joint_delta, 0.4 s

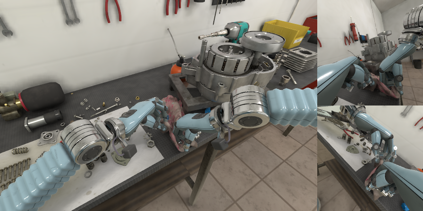R joints 27 92 -37 138 64 -47 40, 384 -202 917, -27 -3 -96, 86 44 -26, 0, tips 17 84 125, 18 94 128, 6 70 80, -10 65 58, -22 62 51. L joints 39 28 -42 119 39 -49 40, 445 -151 973, -14 -50 -85, -72 64 -26, 0, tips 17 -82 125, 17 -97 128, 5 -58 81, -6 -156 122, -21 -61 52. Torso joints 391. Head -19 41. Camera 126 -28 1357, 71 -24 -66, -32 -95 0

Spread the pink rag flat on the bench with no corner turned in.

R498500499500498502501500t501518492i505476490m501499496r500500500l501500500 L500500500500501500500500t502480491i505524491m501501495r499500499l500500500
